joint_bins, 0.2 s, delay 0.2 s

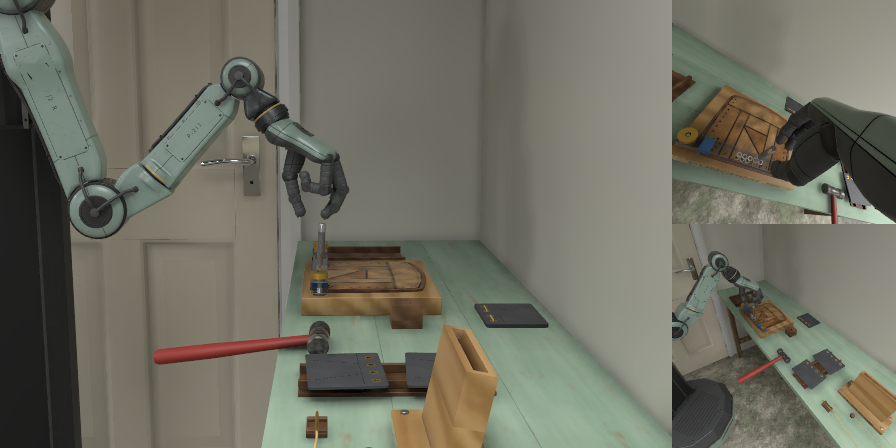R joints -57 12 126 -10 -102 11, 366 412 986, 0 0 -100, 76 66 0, 29, tips 19 32 149, 30 80 150, 8 81 150, -14 48 80. Torso joints 664. Base. Camera 1588 -480 1210, -78 60 -16, 61 79 0

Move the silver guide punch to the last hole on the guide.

126 124 121 127 139 132 62 128 129 128 128 127 129 128 127 128 128 128 128 128 128 128 128
